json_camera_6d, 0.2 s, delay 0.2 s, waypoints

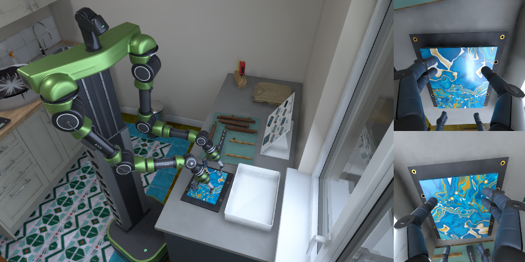R 33 342 1646, 3 74 68, -93 -23 30, 84, tips 0 -51 146, 12 50 147, -12 50 147. L 102 229 1765, 3 74 67, 87 31 -38, 84, tips 0 51 146, 12 -50 147, -12 -50 147. Base. Camera 1443, -3 -74 -67
{"right": {"position": [0.033, 0.342, 1.646], "rotation": [-0.377, 0.634, -0.676, -0.926, -0.235, 0.297], "gripper": 0.084, "thumb": [0.000, -0.051, 0.146], "index": [0.012, 0.050, 0.147], "middle": [-0.012, 0.050, 0.147]}, "left": {"position": [0.102, 0.229, 1.765], "rotation": [0.487, -0.599, 0.635, 0.872, 0.306, -0.381], "gripper": 0.084, "thumb": [0.000, 0.051, 0.146], "index": [0.012, -0.050, 0.147], "middle": [-0.012, -0.050, 0.147]}, "base": [0.000, 0.000, 0.000]}

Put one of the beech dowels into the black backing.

{"right": {"position": [0.032, 0.343, 1.647], "rotation": [-0.377, 0.634, -0.676, -0.926, -0.234, 0.297], "gripper": 0.084, "thumb": [0.000, -0.051, 0.146], "index": [0.012, 0.051, 0.147], "middle": [-0.012, 0.050, 0.147]}, "left": {"position": [0.101, 0.229, 1.765], "rotation": [0.488, -0.601, 0.633, 0.872, 0.306, -0.382], "gripper": 0.108, "thumb": [0.000, 0.066, 0.147], "index": [0.012, -0.064, 0.148], "middle": [-0.012, -0.065, 0.148]}, "base": [0.000, 0.000, 0.000]}
